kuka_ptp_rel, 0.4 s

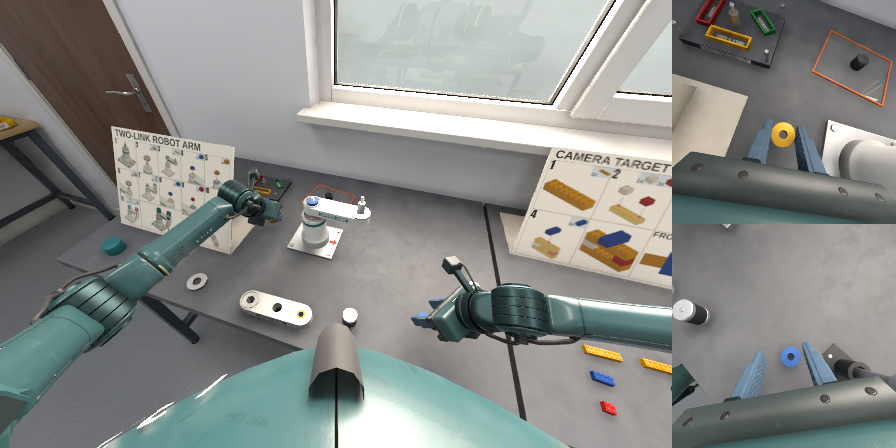R joints 61 71 -100 135 -146 49 44, 340 -199 47, 39 28 -88, 61 -79 2, 51. L joints 46 28 -48 74 -142 60 19, 646 196 50, 56 -14 -81, -23 -97 1, 31. Torso joints 402. Base. Head 0 45. Camera 111 0 553, 71 0 -71, 0 -100 0

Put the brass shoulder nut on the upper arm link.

L: PTP_REL {A1 4.74, A2 1.95, A3 1.00, A4 11.67, A5 3.36, A6 11.94, A7 2.48}
L: GRIP(20.7)
